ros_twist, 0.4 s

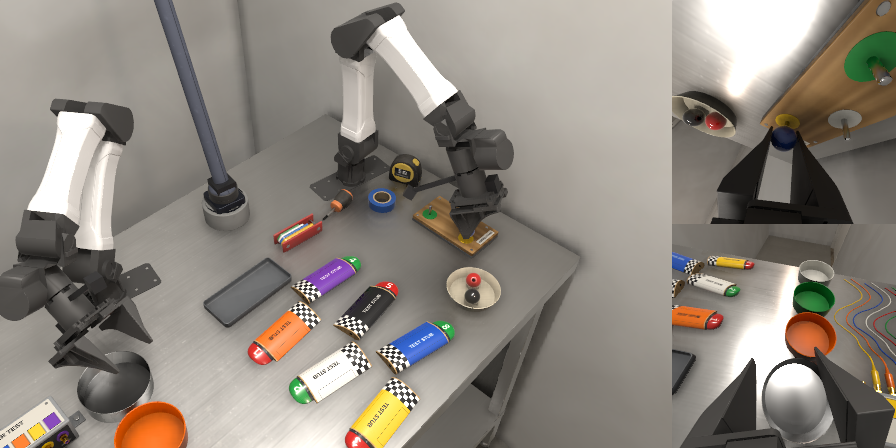R 296 -327 110, 76 24 -61, 45 -86 23, 75. L 377 360 41, 45 13 -89, -47 88 -11, 29. Camera 944 -395 942, -58 42 -70, 60 80 0

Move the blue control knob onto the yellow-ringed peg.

right_twist: {linear: {x: 0.000, y: 0.000, z: 0.000}, angular: {x: 0.00, y: 0.00, z: 0.00}}
right_gripper: {position: 0.075}
left_twist: {linear: {x: 0.000, y: 0.000, z: 0.000}, angular: {x: 0.00, y: -0.01, z: 0.00}}
left_gripper: {position: 0.044}
